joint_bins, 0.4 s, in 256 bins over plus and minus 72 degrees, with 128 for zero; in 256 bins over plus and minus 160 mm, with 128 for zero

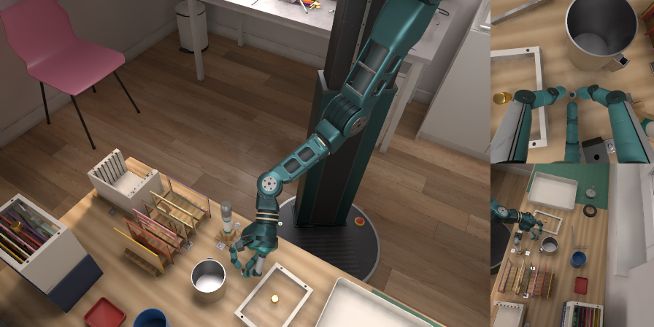R joints 60 15 51 69 -46 55, 395 -376 37, 32 -39 -86, -94 -25 -24, 21, tips 0 -20 150, 16 9 149, -16 9 149. Torso joints 821. Base. Camera 815 -384 959, -65 2 -76, 3 100 0

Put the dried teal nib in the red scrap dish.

128 128 127 129 128 127 53 128 131 128 126 126 128 131 127 128 128 128 128 128
